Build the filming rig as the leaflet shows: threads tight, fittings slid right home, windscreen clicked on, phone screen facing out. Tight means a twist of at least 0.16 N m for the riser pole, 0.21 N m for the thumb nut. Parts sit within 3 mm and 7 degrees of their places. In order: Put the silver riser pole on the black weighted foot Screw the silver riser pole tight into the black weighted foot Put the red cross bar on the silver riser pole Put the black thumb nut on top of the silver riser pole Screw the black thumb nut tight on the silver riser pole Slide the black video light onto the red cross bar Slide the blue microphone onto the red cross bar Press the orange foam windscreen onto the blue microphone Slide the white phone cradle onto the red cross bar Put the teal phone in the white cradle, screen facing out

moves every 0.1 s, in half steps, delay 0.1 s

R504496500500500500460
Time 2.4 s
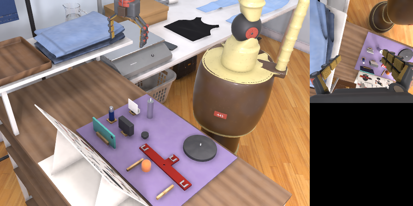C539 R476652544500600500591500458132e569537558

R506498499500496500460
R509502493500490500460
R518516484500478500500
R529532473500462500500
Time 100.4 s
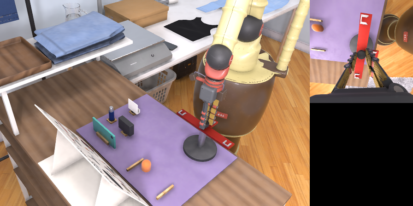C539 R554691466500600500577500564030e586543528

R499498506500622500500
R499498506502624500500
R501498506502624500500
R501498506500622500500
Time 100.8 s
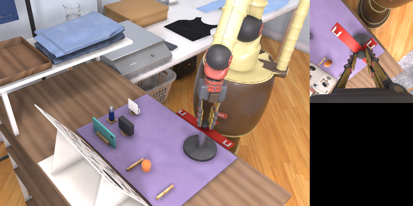C539 R554691466500600500598500480030e586543528

R501498506500622500500
R501498506502622500500
R501498506502622500500
R502498504500622500500
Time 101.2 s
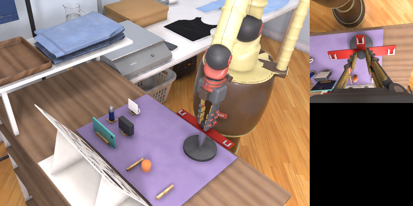C539 R554691466500600500555500417030e586543528

R504498504500622500500
R504498504500622500500
R502498504500622498500
R502498502500622498500
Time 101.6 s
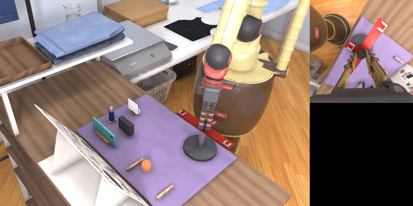C539 R554691466500600499470499405030e586543528

R502498502500622500500
R502498502500622500500
R502498502500622500500
R502498502500618500500
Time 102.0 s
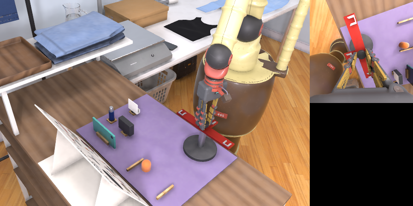C539 R554691466500600499407499464030e586543528

R500498502500590498500
R500498502500544498500
R500498502500512500500
hold
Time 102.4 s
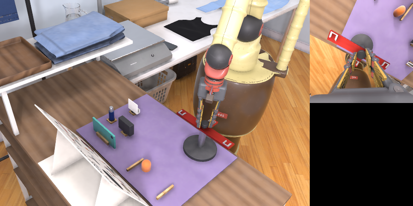C539 R554691466499600499403500526030e586543528

hold
hold
R500498502500500500515
R500498502500500500508
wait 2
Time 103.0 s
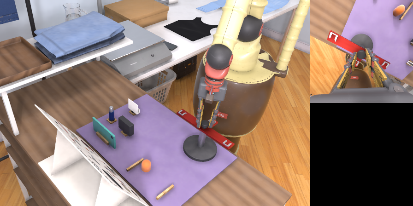C539 R554691466499600499403499526030e586543528

hold
hold
R500496502500484500500
R500496502500456500500
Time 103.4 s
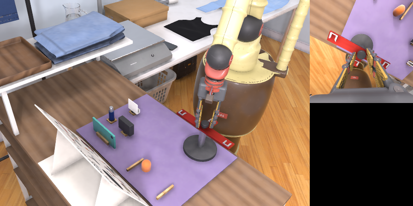C539 R554691466499600500403499525038e586543528

R500496502500426498500
R500498504500400498500
R498498502500384500500
R498496502498378500500
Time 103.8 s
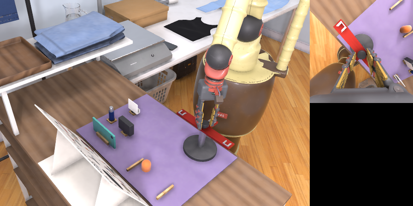C539 R554691466500600500406500466038e586543528

R500496502498378500500
R500496504500378500500
R500498504500378500500
R500498502500378500500
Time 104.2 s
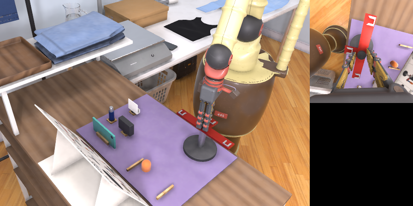C539 R554691466500600500457500410038e586543528

R500498502500378500500
R500496502500378500500
R500496504500378500500
R498498504500378500500
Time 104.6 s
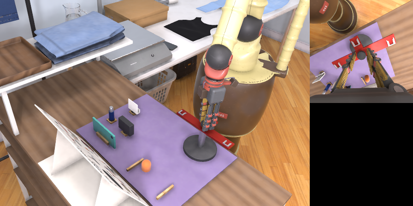C539 R554691466500600500544500410038e586543528

R498498502500378500500
R500498502500378500500
R500496502500388500500
R500496502500408500500
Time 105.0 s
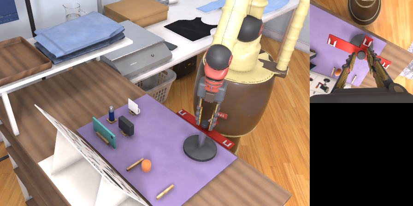C539 R554691466500600500597500478038e586543528

R500496502500438500483
R500498504500472500500
hold
R500498502500500500500
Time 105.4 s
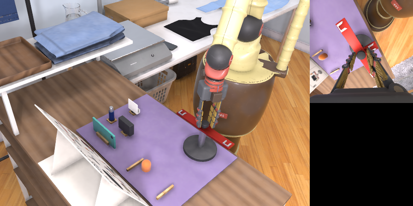C539 R554691466500600500597500525038e586543528

hold
hold
hold
hold
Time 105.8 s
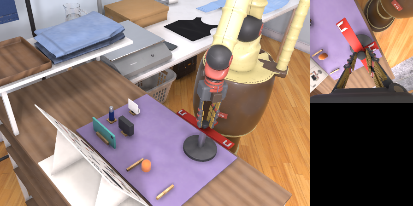C539 R554691466499600500597500525031e586543528

hold
hold
R500496504500520500500
R502498504500554500500
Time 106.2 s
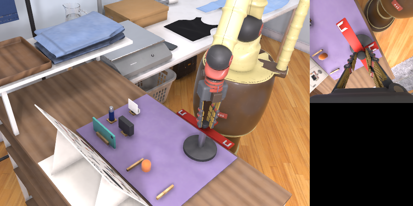C539 R554691466499600500597501524030e586543528

R502498502500588500500
R500498502500608500500
R500498504500618500500
R500498502500622500500
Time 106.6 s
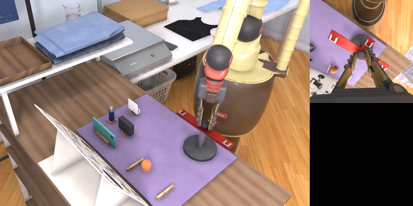C539 R554691466500600500595500469030e586543527

R500498502500622500500
R500498504500622500500
R500498504500622500500
R500498504500622500500
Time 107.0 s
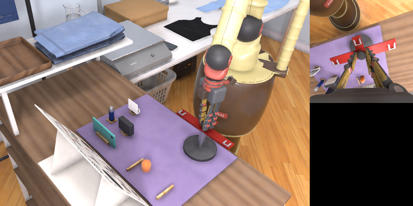C539 R554691466500600500526500403029e585543528

R500498504500622500500
R500498504500624500500
R500498504500616500500
R500498504500604500500
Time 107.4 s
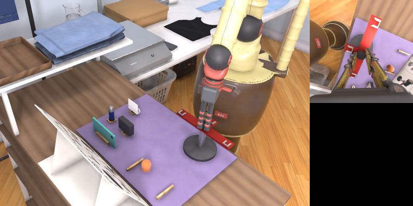C539 R554691466500600499450500413029e585543528

R500498504500576500500
R500498504500540500500
hold
hold
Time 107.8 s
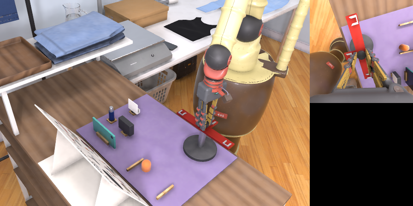C539 R554691466501600500413500451029e585543528

R500498504500504502519
hold
hold
hold
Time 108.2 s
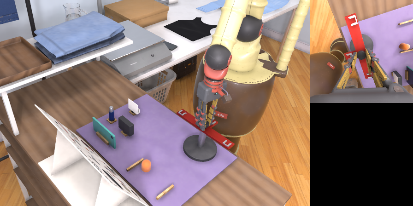C539 R554692466501600500413500452032e585543528

hold
hold
hold
hold
R500484502
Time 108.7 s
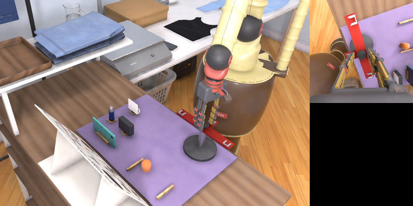C539 R554692466500600500412500452049e585543528

R496472504
R477458508500496500500
R452454516500494500497
R422466519500492500500
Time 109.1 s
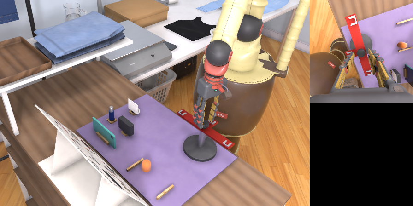C539 R551686467500600499413499451049e586541532

R403488525500492500507
R393500528500490500500
R393500528500490502500
R393496530502490502500
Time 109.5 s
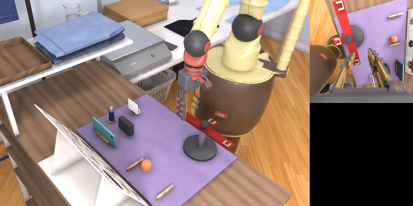C539 R531683472501600499416500445046e577542532

R395496530502490502500
R395498530500490502500
R395500528500490502500
R395500528502490502500
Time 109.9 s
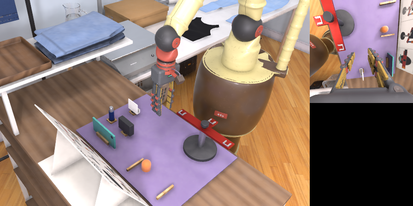C539 R508683478501600499420500439046e566546531

R397502527502490502500
R403516525500490502500
R413534524500492504500
R436552518502494502500
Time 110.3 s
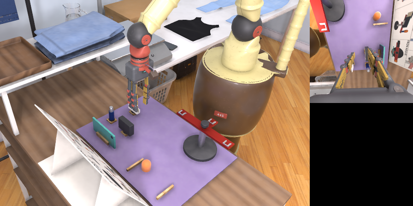C539 R489684483501600499424501434046e556550530

R461560512502496502500
R481560506
R494552503
R500536502
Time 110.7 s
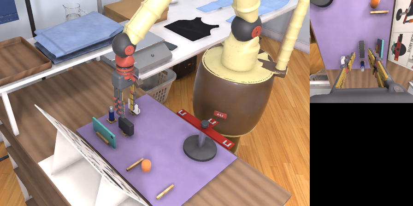C539 R478698486501600500427501432046e544560527

R504524502
R502512500
R502506500
hold
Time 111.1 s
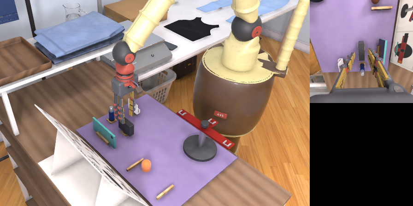C539 R478703486501600500427501432046e543562526

hold
hold
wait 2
R504496500
R506496499
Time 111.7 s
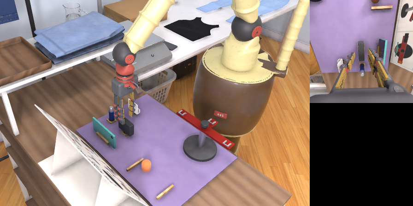C539 R478704486500600500427500432046e543562526

hold
hold
hold
R502504502
R502516502
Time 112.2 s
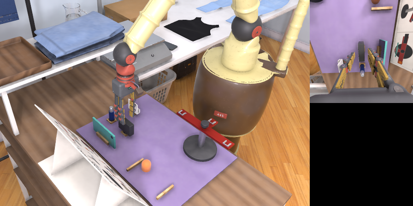C539 R478703485500600500427500432046e543562526

R504534502
R502546502500498502500
R502544502
R502536500500500502491
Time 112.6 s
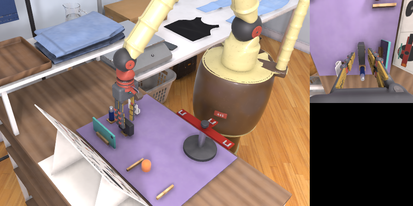C539 R478710486500600500427500432046e540566524

R504524500
R504514500
R502506502
hold
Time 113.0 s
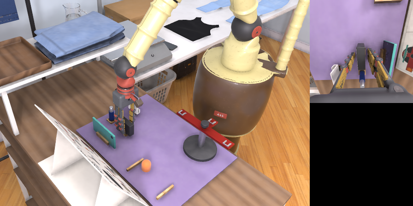C539 R478717485500600500427500432042e538569522

R502498500
R502498500500500500477
hold
hold
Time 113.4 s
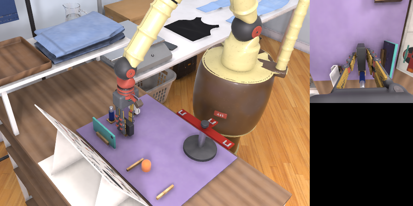C539 R478718486500600500427500432033e538570522

hold
hold
hold
hold
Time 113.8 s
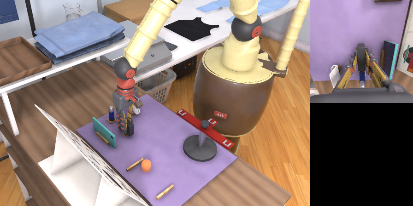C539 R478718486500600500427500432023e537570522

hold
hold
hold
R504482500
R504466500
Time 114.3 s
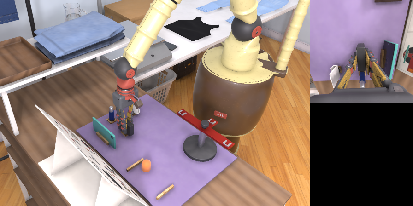C539 R478718486500600500427500432023e537570522

R502450502
R504444502
R502452500
R502466500500500500500
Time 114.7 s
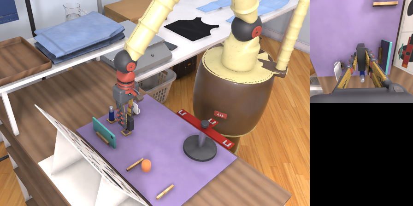C539 R478709486499600500427499432023e541565524

R502480500
R502486500
hold
R502494502
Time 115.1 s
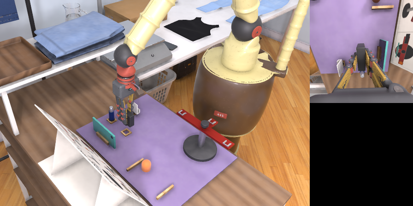C539 R478705486500600500427500432023e543562526

hold
hold
R502482500
R504466500
R508436499
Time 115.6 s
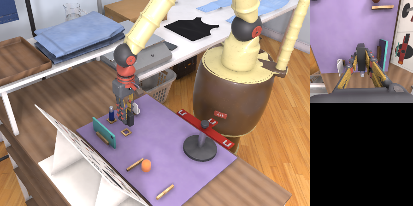C539 R478704486500600500427500432023e543562526

R514414497
R531400491
R550404485
R573418475
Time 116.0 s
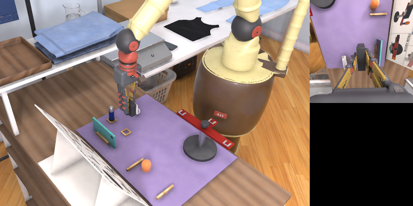C539 R481688485499600500427499432023e551553530

R589440468
R602464465
R606480464
R610492462
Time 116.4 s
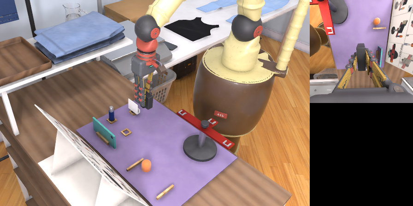C539 R501675477498600500427499432023e569544532

R610496462
R610498462
R610498462
R610498462
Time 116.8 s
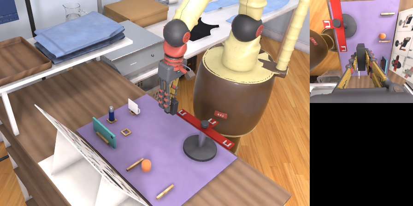C539 R524675469498600500427499432023e579541532

R610498462
R608498462
R608498464
R608498464
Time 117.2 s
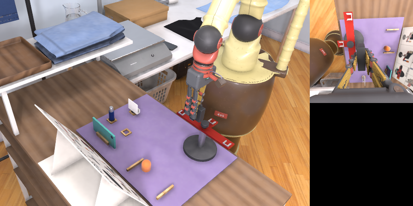C539 R546675460498600500427499432023e588539532

R608500464
R604506463
R595514467
R568528478
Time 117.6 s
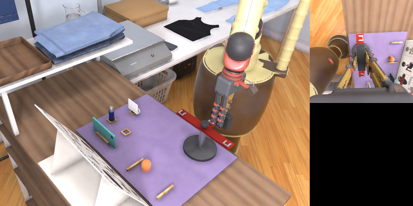C539 R566675453498600500427499432023e593539530

R539540490
R514538497
R504528500
R500514502
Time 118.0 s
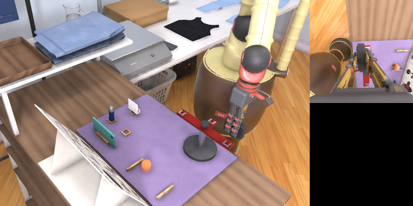C539 R576683449499600500427500432023e595542524

R500506504
hold
hold
hold
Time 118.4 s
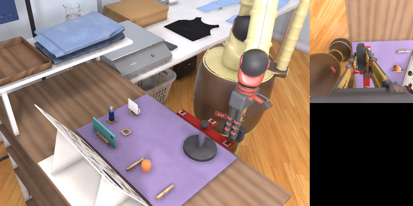C539 R576685449500600500427500432023e594543523

hold
hold
R496498504
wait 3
R500502502
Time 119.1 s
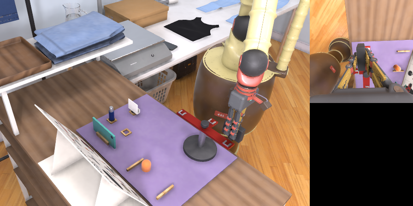C539 R576685449500600500427500432023e594543523

R500508500
R498510498
R496508498
R492502497
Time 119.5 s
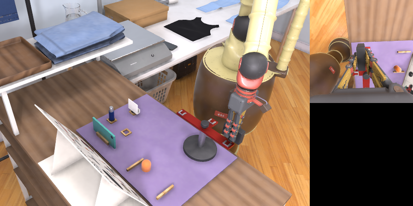C539 R576688449500600500427500432023e594544521

R490498495
R487498493
R485496491
R487496491
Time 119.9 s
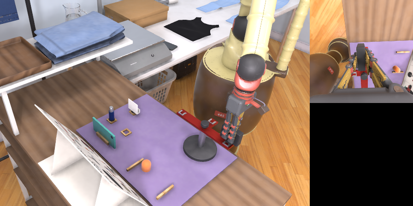C539 R573688447500600500427500432023e592545519

R489496493
R492496495
hold
R498496502
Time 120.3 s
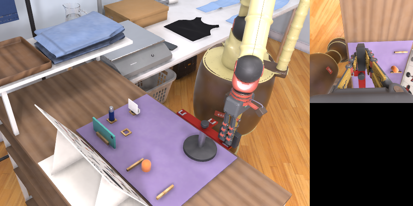C539 R572688445500600500427500432023e592545518

hold
hold
R498498502500500500518
hold
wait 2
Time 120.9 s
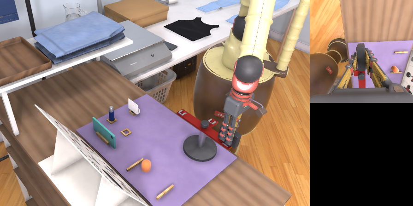C539 R572688445500600500427500432023e592546518

hold
hold
hold
hold
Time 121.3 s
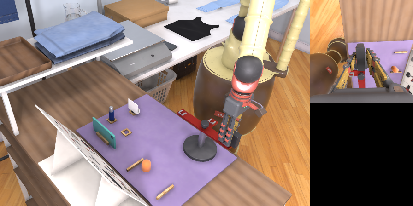C539 R572688445500600500427500432041e592546518

hold
hold
R498482502
R498466502
